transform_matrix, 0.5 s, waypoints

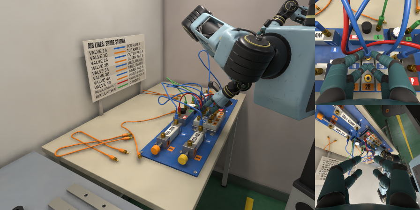R 395 -232 363, 11 64 -76, -98 17 0, 26, tips 18 -21 131, 19 21 131, -19 21 131, -19 -21 131. L 390 67 88, 54 34 -77, 53 -85 0, 11, tips 18 13 131, 19 -14 131, -19 -5 132, -19 6 132. Base. Camera -260 659 495, 82 -41 -40, -46 -89 -2
right matrix: -0.134 -0.985 0.111 0.395 -0.752 0.174 0.636 -0.232 -0.646 0.001 -0.763 0.363; gripper: 0.026; thumb: 0.018 -0.021 0.131; index: 0.019 0.021 0.131; middle: -0.019 0.021 0.131; ring: -0.019 -0.021 0.131
left matrix: 0.648 0.533 0.544 0.390 0.410 -0.846 0.340 0.067 0.642 0.003 -0.767 0.088; gripper: 0.011; thumb: 0.018 0.013 0.131; index: 0.019 -0.014 0.131; middle: -0.019 -0.005 0.132; ring: -0.019 0.006 0.132
base: 0.000 0.000 0.000

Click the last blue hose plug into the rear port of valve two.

right matrix: -0.133 -0.985 0.112 0.394 -0.752 0.174 0.636 -0.232 -0.645 0.000 -0.764 0.363; middle: -0.019 0.020 0.131
left matrix: 0.653 0.533 0.538 0.390 0.366 -0.844 0.392 0.067 0.663 -0.059 -0.746 0.079; gripper: 0.000; thumb: 0.018 -0.019 0.110; index: 0.019 0.031 0.095; middle: -0.019 0.040 0.088; ring: -0.019 -0.039 0.088
